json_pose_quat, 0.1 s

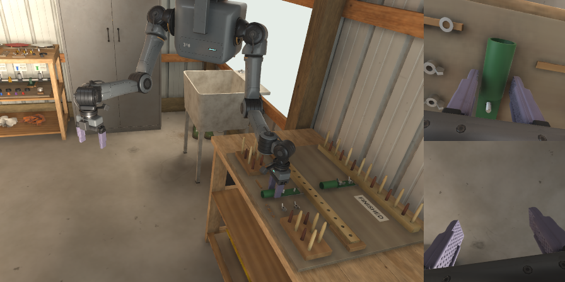R 595 -266 171, 0 0 -100, 0 100 0, 94. L 404 505 42, 0 0 -100, -80 -61 0, 46. Base. Camera 1488 537 870, -82 -26 -50, -34 94 9
{"right": {"position": [0.595, -0.266, 0.171], "rotation": [0.000, 0.000, 1.000, 0.000], "gripper": 0.094}, "left": {"position": [0.404, 0.505, 0.042], "rotation": [0.000, -0.896, 0.444, 0.000], "gripper": 0.046}, "base": [0.000, 0.000, 0.000]}

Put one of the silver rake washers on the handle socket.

{"right": {"position": [0.595, -0.266, 0.170]}, "left": {"position": [0.406, 0.506, 0.069], "rotation": [0.000, -0.891, 0.453, 0.000]}}
